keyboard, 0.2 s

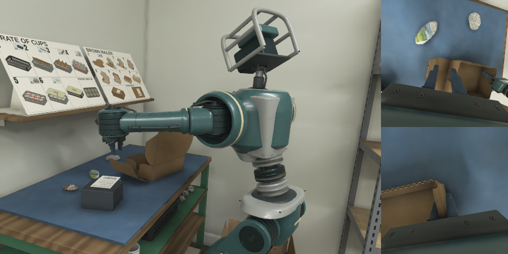R -116 482 1474, -26 95 19, 59 0 81, 9. L -314 363 1206, -7 88 46, 57 -34 75, 30. Base. Camera 518, 1 19 98, 100 -6 0

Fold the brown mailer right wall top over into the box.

R> x1 L> a28 f8 s36 i7 l5
